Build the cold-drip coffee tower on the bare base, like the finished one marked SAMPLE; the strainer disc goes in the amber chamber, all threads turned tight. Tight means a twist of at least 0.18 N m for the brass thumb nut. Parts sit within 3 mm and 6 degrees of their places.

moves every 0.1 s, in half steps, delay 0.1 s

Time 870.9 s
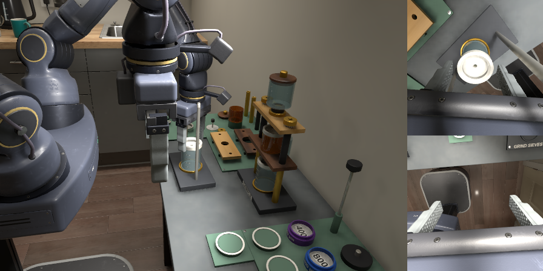C528 R486560346500600500523500403110e416479318 L496604432499600500447500415072e456493474

hold
L505486505501500498500
L518460516501498496500
L536444535499494489500
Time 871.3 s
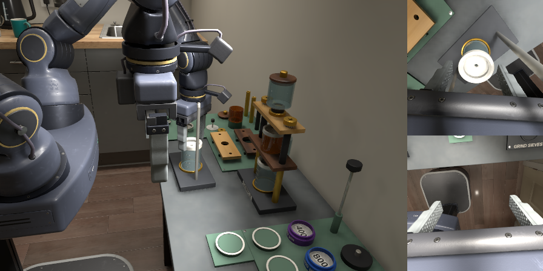C528 R486560346500600500523500403110e416479318 L498599434501600501447501415072e454492475

L557446555498490485500
L569458573497486481461
L573470581498486479500
L571478586498486477500
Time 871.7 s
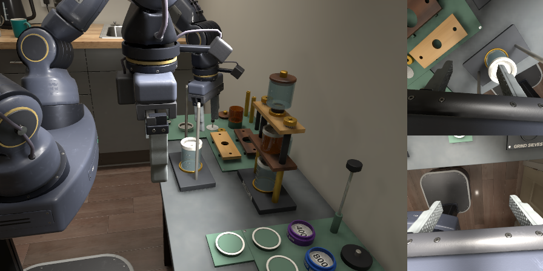C528 R486560346500600500523500403110e416479318 L512592449515599500456506411072e449489482

L572484593496486476500e488506542
L565488593496484476500e490510543
L562492596494484476500
L558494595494486476500
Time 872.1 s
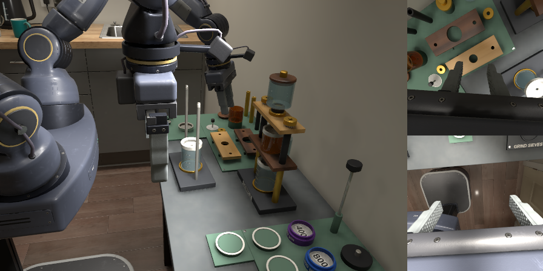C528 R486560346500600500523500403110e416479318 L525590465529596499466509407033e446491490

L555496599494486476500
L551496599494486476500
L547498600494486478500
L545500606492486477500
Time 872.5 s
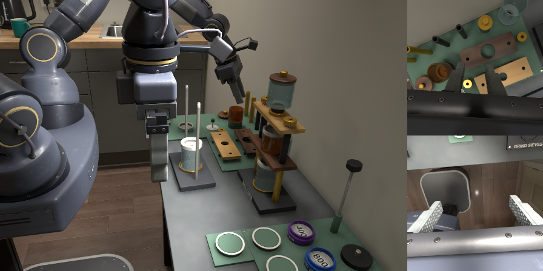C528 R486560346500600500523500403110e416479318 L537589489546589498478509403033e445495499

L541502605492486477500
L537502606491486475500
L532502609491488475500
L526506609490488476500
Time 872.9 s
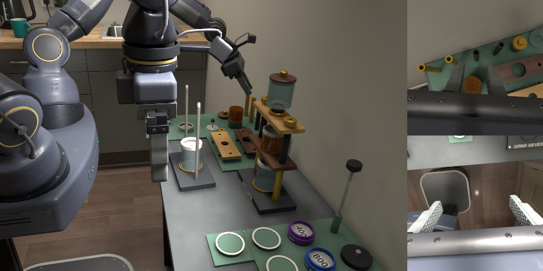C528 R486560346500600500523500403110e416479318 L544590508558581497487506401033e442503511

L522508608489488478500
L518512599491490479500
L509516577494492484500
L504516553495494488500
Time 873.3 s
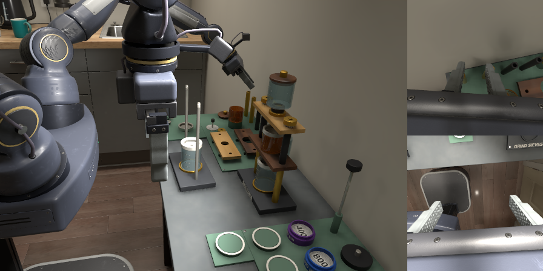C528 R486560346500600500523500403110e416479318 L548593528569572497495501400033e438515523

hold
L499500504
hold
hold
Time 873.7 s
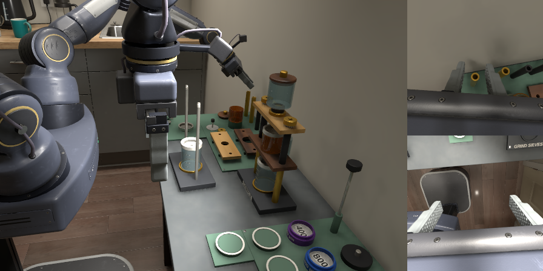C528 R486560346500600500523500403110e416479318 L548594531571571497496500400033e437517525

hold
hold
L499498496
hold
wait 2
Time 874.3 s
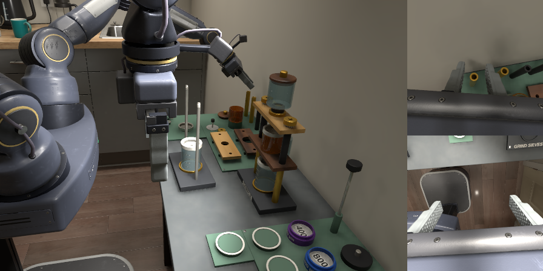C528 R486560346500600500523500403110e416479318 L548594530571571497496500400033e437517525

L498512499
L496528499
L496542499
L496542499
L498542499
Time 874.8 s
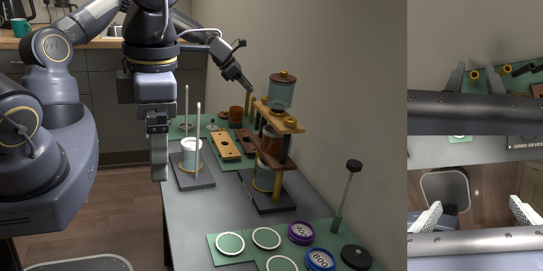C528 R486560346500600500523500403110e416479318 L548600530571571497496500400033e439521526

L498532499
L498522499
hold
hold
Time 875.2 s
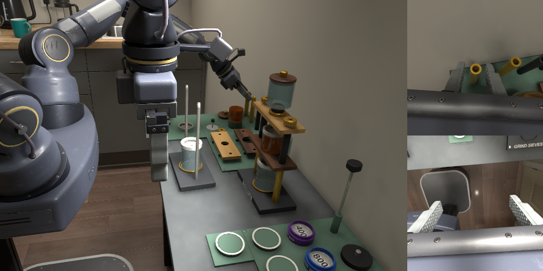C528 R486560346500600500523500403110e416479318 L548606530571571497496500400033e440524526

L499498498500500500467
hold
hold
hold
hold
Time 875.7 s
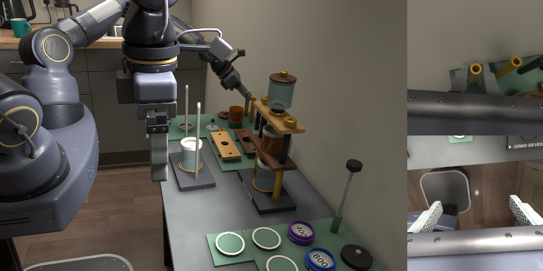C528 R486560346500600500523500403110e416479318 L548606530571571497496500400015e440524526

hold
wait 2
L498472499
L497446497
L496426493
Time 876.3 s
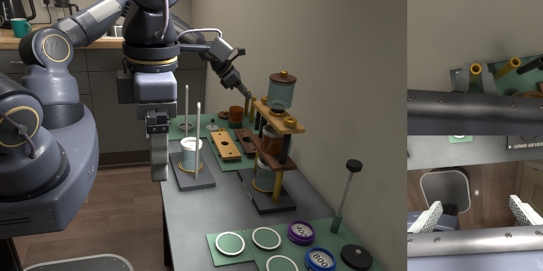C528 R486560346500600500523500403110e416479318 L548602530571571497496500400015e439521526

L492426485499498502500
L486420469499492504500
L479414450499488504500
L473414432499484504500e489398426
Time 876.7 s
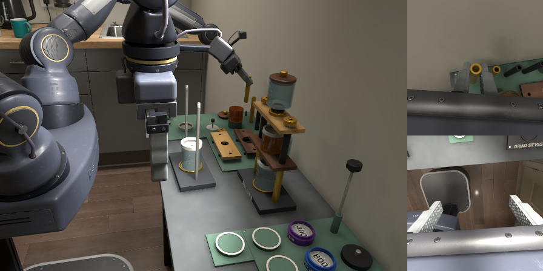C528 R486560346500600500523500403110e416479318 L545584522569572501502499400015e436506518

L467424424500482506500e491404414
L465432417498480506500e490410402
L464436415498478506500e487416397
L462444414498478506500e485430398
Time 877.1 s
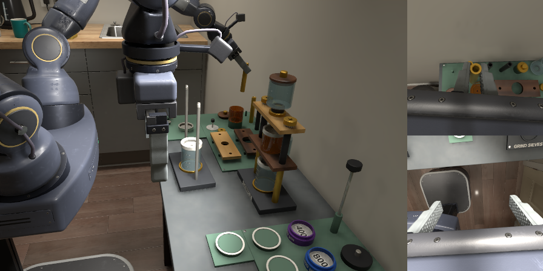C528 R486560346500600500523500403110e416479318 L539572508566575509515499401015e433487499

L461444410498478506500e479438398
L459450408498476506500e474450408
L460452406501476504500e473460420
L459456403501476502500e471468425
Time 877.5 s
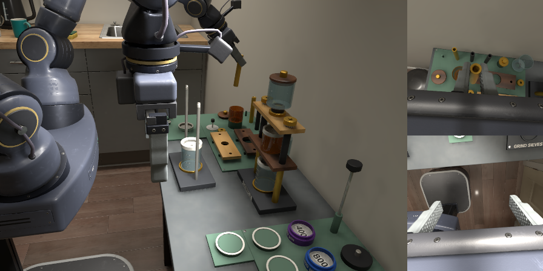C528 R486560346500600500523500403110e416479318 L530561487560577521533500405015e428476480

L457458403499474502500
L459460403499474502500
L459460401499474502500
L457464401502476501500
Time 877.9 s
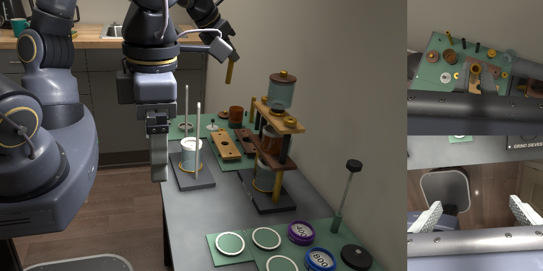C528 R486560346500600500523500403110e416479318 L522553470555578530547500412015e422471468

L457466403502476499500
L457468403502476499500
L459468403502474499500
L457470401502474499500
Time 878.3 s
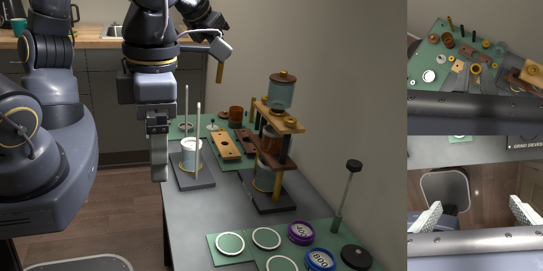C528 R486560346500600500523500403110e416479318 L514547450550577541562501422015e420470457

L455470400503474497500
L455474400504476495500
L455478402504476495500
L455484400504476495500
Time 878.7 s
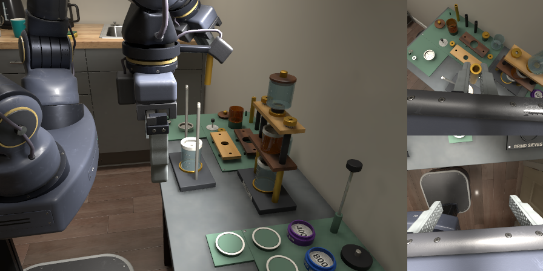C528 R486560346500600500523500403110e416479318 L505542430544574551575501434015e420472443

L457490403505476495500
L462506419505480495500
L472520444504486495500
L483520472501492496500
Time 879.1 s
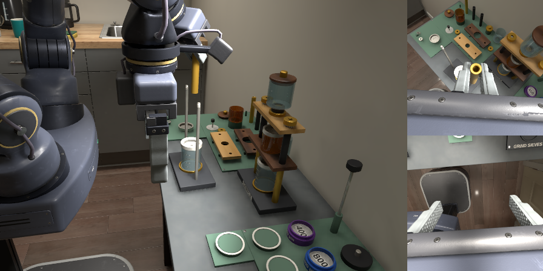C528 R486560346500600500523500403110e416479318 L497543412538571560584500446015e420476429

hold
hold
hold
hold
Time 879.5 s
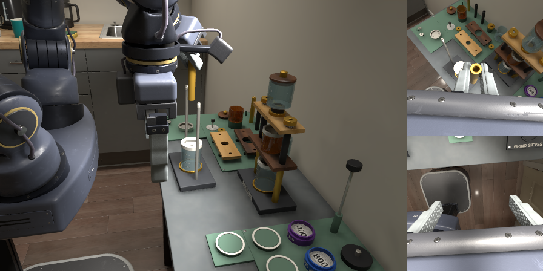C528 R486560346500600500523500403110e416479318 L497544412538571560584500446015e421477427

hold
L499498504
hold
hold
L497498503
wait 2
L506502516
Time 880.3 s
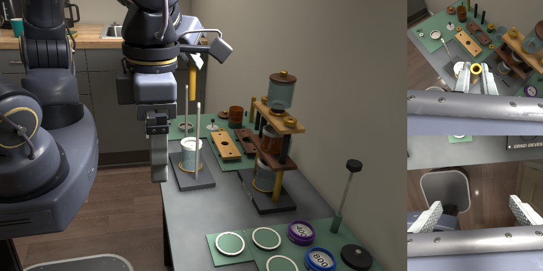C528 R486560346500600500523500403110e416479318 L497544412538571560584500446015e421477428

L515506529
L518508538
L516508533
L507512521
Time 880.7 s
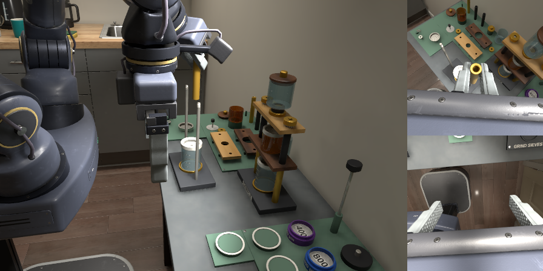C528 R486560346500600500523500403110e416479318 L501546418538571560584500446015e422476430

L500516508
L498518499
L498518499
L498512501
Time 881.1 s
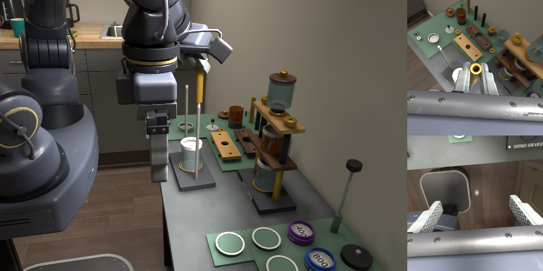C528 R486560346500600500523500403110e416479318 L501549419538570560584500446015e423477429

hold
hold
hold
L498530501
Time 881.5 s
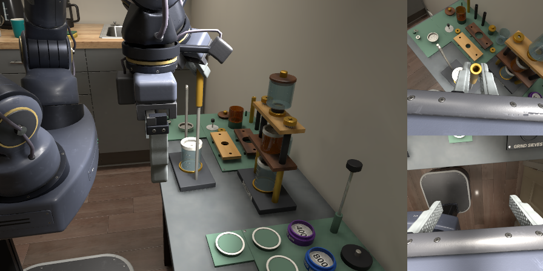C528 R486560346500600500523500403110e416479318 L501550419538571560584500446015e423477429

L498564501
L498590499
L498600501
L498604501500500500500
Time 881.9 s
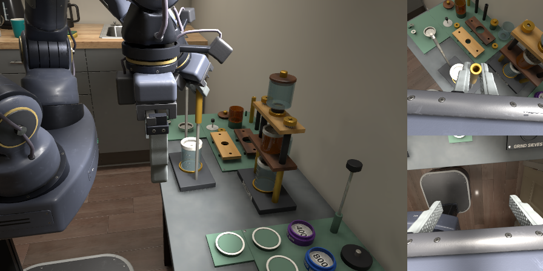C528 R486560346500600500523500403110e416479318 L501567419538570560584500446015e427481423

L498604501
L498606501
L498602499e537548458
L498596499e534550462
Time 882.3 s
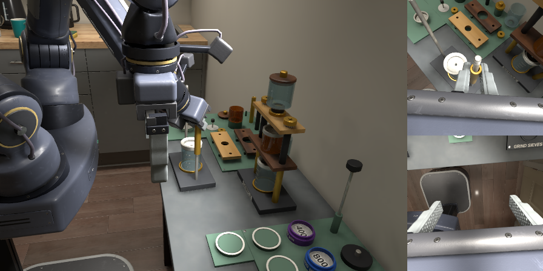C528 R486560346500600500523500403110e416479318 L501588419538570560584500447015e434491414

L498590499e531552463
L498566499
L498540499
L498518499
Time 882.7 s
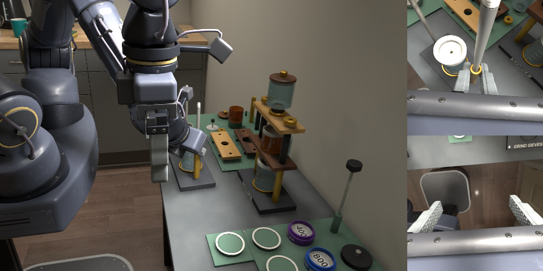C528 R486560346500600500523500403110e416479318 L501603419538570560584500446015e439499408

hold
hold
L498502501500500500511
hold
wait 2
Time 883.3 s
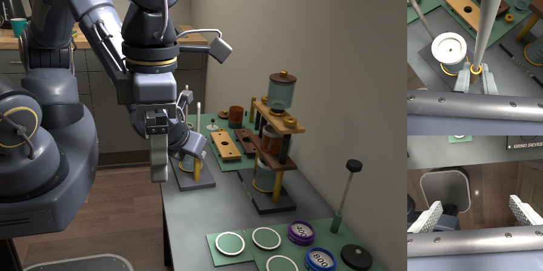C528 R486560346500600500523500403110e416479318 L501604419538570560584500446017e439499408

L498500501
hold
L498478501
L498448501
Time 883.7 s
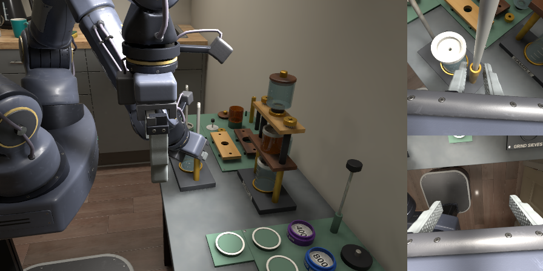C528 R486560346500600500523500403110e416479318 L501601419538570560584500446026e438499408

L498416501
L498396501
L499384504
L503382511
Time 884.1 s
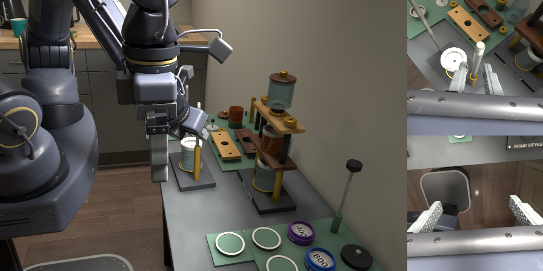C528 R486560346500600500523500403110e416479318 L501583419538570560584500446026e432488416

L512396530
L527414559
L538444586500500500507
L548470603
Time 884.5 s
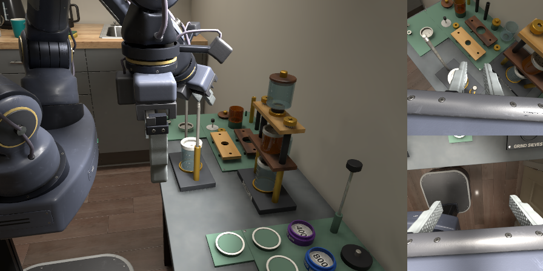C528 R486560346500600500523500403110e416479318 L507566429538570560584500446026e429480428

L549494607
L551508608e532500548
L548514605
L548520603
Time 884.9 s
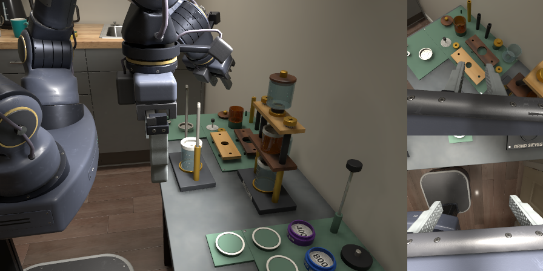C528 R486560346500600500523500403110e416479318 L517566451538571560584500446033e435479438

L548524603
L546528602
L546530602
L547532600
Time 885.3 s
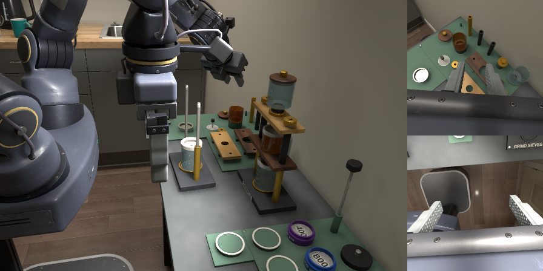C528 R486560346500600500523500403110e416479318 L529573474538571560584500446033e444483445

L549536601
L547536600
L545538600
L543540597
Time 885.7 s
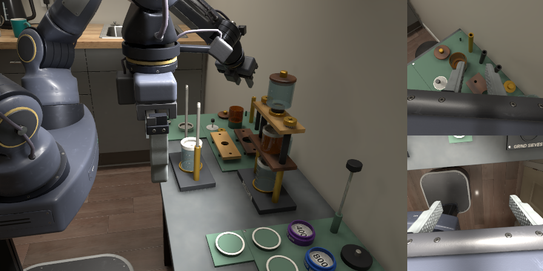C528 R486560346500600500523500403110e416479318 L539581495538571560584500446033e454490453

L545542598
L547544598
L541544584
L531544569
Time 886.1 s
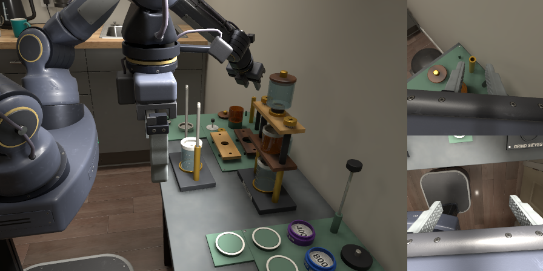C528 R486560346500600500523500403110e416479318 L548591514538571560584501446033e464501463

L519532543
L507516519
hold
hold
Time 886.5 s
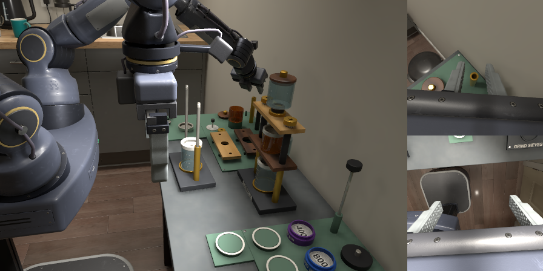C528 R486560346500600500523500403110e416479318 L550594517538570560584500446033e467506467

hold
hold
L499514502
L499530504
L497542503
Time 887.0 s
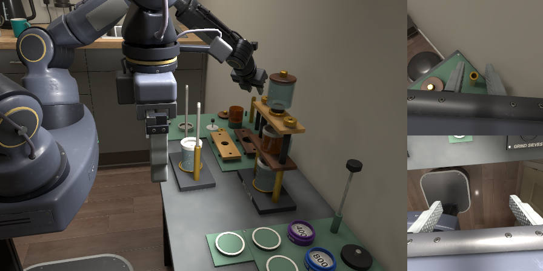C528 R486560346500600500523500403110e416479318 L551597518538570560584500446033e468508466

L498540501
L498540501
L498536501
L498522501
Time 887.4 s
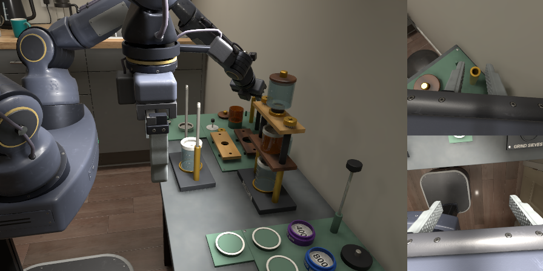C528 R486560346500600500523500403110e416479318 L550606518538570560584500446033e471513465

hold
hold
L496498499498500499467
hold
